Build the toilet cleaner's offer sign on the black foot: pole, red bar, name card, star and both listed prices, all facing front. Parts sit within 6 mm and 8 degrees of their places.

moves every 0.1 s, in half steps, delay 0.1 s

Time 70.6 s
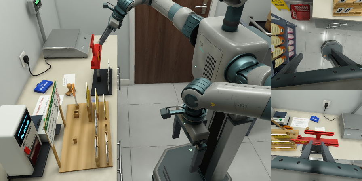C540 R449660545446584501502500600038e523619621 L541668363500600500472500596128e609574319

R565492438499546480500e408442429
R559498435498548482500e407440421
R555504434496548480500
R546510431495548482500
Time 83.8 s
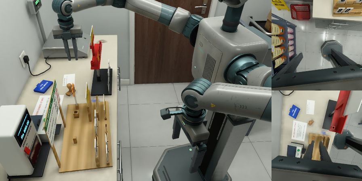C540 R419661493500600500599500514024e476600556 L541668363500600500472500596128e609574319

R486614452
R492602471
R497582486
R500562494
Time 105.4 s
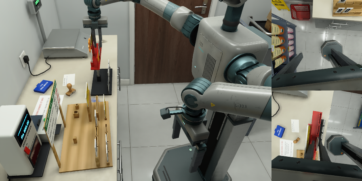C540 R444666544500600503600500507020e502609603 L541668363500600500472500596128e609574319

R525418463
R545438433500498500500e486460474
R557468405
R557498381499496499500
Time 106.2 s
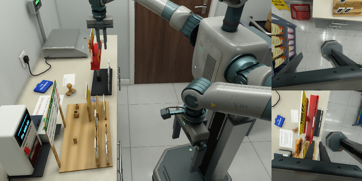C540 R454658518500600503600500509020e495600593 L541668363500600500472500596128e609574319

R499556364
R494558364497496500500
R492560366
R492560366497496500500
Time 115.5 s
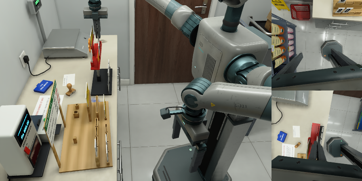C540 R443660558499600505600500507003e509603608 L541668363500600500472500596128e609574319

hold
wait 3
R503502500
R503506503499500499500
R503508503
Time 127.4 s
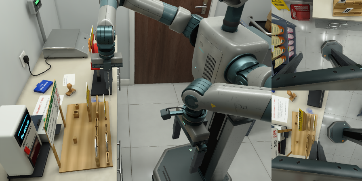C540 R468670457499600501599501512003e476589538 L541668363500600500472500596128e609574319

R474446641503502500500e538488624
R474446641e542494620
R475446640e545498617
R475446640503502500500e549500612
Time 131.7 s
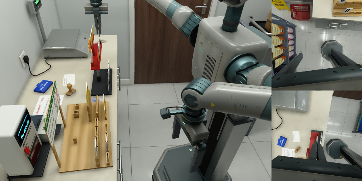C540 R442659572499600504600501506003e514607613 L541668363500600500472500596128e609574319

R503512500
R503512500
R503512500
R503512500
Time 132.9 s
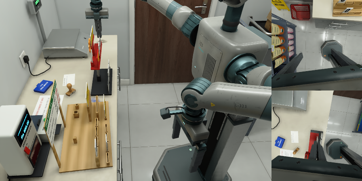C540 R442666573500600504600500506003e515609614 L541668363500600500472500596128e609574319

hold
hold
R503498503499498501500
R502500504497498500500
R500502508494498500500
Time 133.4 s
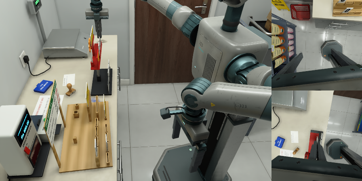C540 R442667573500600504600500507003e515609614 L541668363500600500472500596128e609574319

R501502511493498499500
R499504513
R499504513
R499504513497500500500
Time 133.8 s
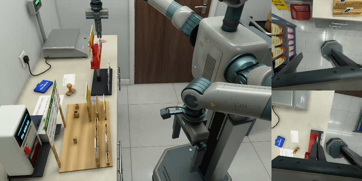C540 R442668575500600500600500508003e516610615 L541668363500600500472500596128e609574319

R502504513
R502504513
R503506508
hold
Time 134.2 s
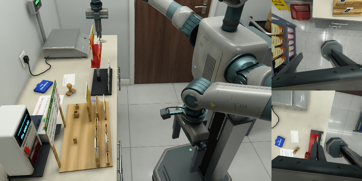C540 R441669576500600498600500508003e517611616 L541668363500600500472500596128e609574319

R503500500
R503496497
R503492494
R503490494503500500500
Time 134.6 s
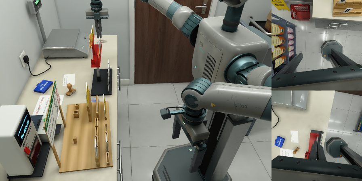C540 R441669576500600499600500508003e517612616 L541668363500600500472500596128e609574319

R504490493
R503492494
hold
R503496497
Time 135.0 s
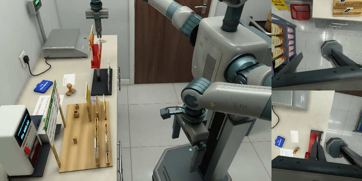C540 R441668575500600500600500508003e516611615 L541668363500600500472500596128e609574319

hold
hold
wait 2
R503498500500500500523
hold
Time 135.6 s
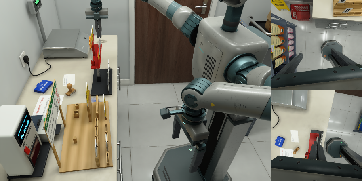C540 R441668575500600500600500508003e516611615 L541668363500600500472500596128e609574319

hold
hold
R503490500
R503468500
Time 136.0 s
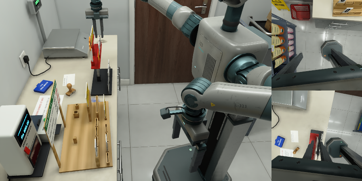C540 R441668575500600500600500508026e516611615 L541668363500600500472500596128e609574319

R504444498
R510420498
R523408499
R548406501e519476506
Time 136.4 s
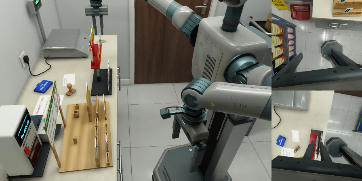C540 R442662575500600499600500508026e516609615 L541668363500600500472500596128e609574319

R578416503
R609436505
R623456507
R625472508
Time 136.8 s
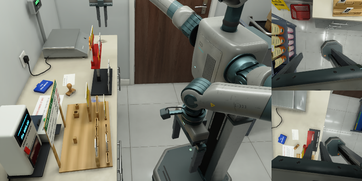C540 R451648575500600500600500508026e521608617 L541668363500600500472500596128e609574319

R611480506
R588486504
R565490503e533514517
R545494501e523502510
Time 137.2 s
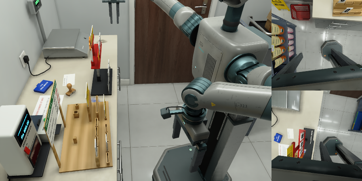C540 R468645577499600500600501508026e530614623 L541668363500600500472500596128e609574319

R530494500
R520496499
R511498499
hold
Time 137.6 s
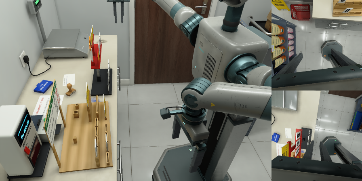C540 R473644577500600500600500508026e533614625 L541668363500600500472500596128e609574319

hold
hold
hold
hold
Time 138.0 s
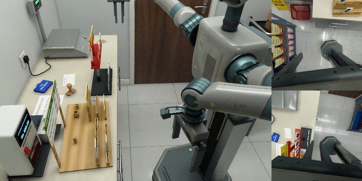C540 R474644577500600500600500508026e533614625 L541668363500600500472500596128e609574319

hold
hold
hold
hold
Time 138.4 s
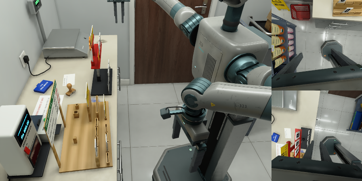C540 R474644577500600500600500508026e533614625 L541668363500600500472500596128e609574319

done
